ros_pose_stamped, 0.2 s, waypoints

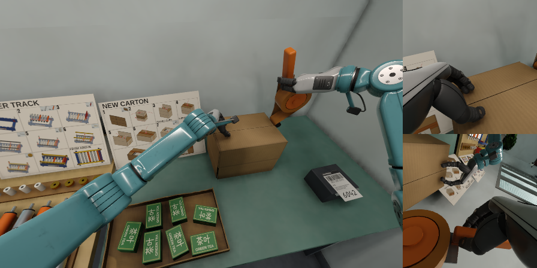R 637 -280 388, 92 17 -34, -19 98 -1, 18, tips 13 28 124, 21 58 124, 4 63 126. L 608 -93 209, 19 -54 -82, -98 -19 -10, 41, tips 18 -20 124, 21 -75 125, 5 -77 124. Base. Head 0 44. Camera 140 0 634, 72 0 -69, 0 -100 0
right_pose: {position: {x: 0.6371, y: -0.2795, z: 0.3880}, orientation: {x: -0.079, y: 0.816, z: 0.051, w: 0.570}}
right_gripper: {position: 0.0175}
right_thumb: {thumb_x: 0.0126, thumb_y: 0.0277, thumb_z: 0.1242}
right_index: {index_x: 0.0213, index_y: 0.0577, index_z: 0.1243}
right_middle: {middle_x: 0.0038, middle_y: 0.0628, middle_z: 0.1257}
left_pose: {position: {x: 0.6080, y: -0.0931, z: 0.2093}, orientation: {x: 0.725, y: -0.619, z: 0.260, w: 0.153}}
left_gripper: {position: 0.0415}
left_thumb: {thumb_x: 0.0177, thumb_y: -0.0199, thumb_z: 0.1238}
left_index: {index_x: 0.0210, index_y: -0.0753, index_z: 0.1251}
left_middle: {middle_x: 0.0054, middle_y: -0.0774, middle_z: 0.1242}
base: {forward: 0.0000, left: 0.0000, turn_left: 0.000}
head: {pan: 0.000, tilt: 0.768}

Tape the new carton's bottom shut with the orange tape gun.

right_pose: {position: {x: 0.6343, y: -0.2605, z: 0.3871}, orientation: {x: -0.124, y: 0.810, z: -0.006, w: 0.574}}
right_gripper: {position: 0.0025}
right_thumb: {thumb_x: 0.0284, thumb_y: 0.0573, thumb_z: 0.1130}
right_index: {index_x: 0.0197, index_y: 0.0463, index_z: 0.1194}
right_middle: {middle_x: 0.0038, middle_y: 0.0491, middle_z: 0.1189}
left_pose: {position: {x: 0.6080, y: -0.0909, z: 0.1991}, orientation: {x: 0.729, y: -0.617, z: 0.251, w: 0.156}}
left_gripper: {position: 0.0411}
left_thumb: {thumb_x: 0.0151, thumb_y: -0.0194, thumb_z: 0.1239}
left_index: {index_x: 0.0210, index_y: -0.0743, index_z: 0.1251}
left_middle: {middle_x: 0.0037, middle_y: -0.0778, middle_z: 0.1254}
base: {forward: 0.0000, left: 0.0001, turn_left: 0.000}
head: {pan: 0.001, tilt: 0.768}
